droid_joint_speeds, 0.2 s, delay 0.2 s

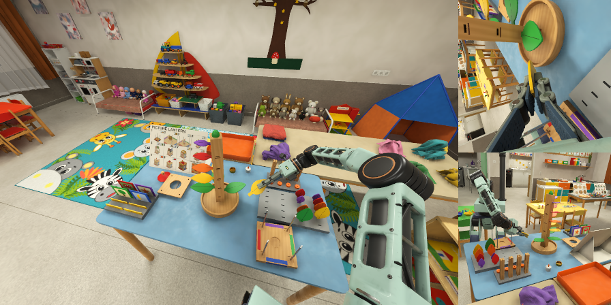R joints 5 69 32 68 16 76 -57, 487 292 173, -54 59 -60, 65 -16 -74, 3. Torso joints 387. Base. Camera -8 180 794, 65 40 -64, 52 -85 0

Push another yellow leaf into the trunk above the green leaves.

[-0.04, 0.30, 0.08, -0.27, 0.35, 0.17, 0.42, 1.00, 0.000, 0.000, 0.000, 0.00]
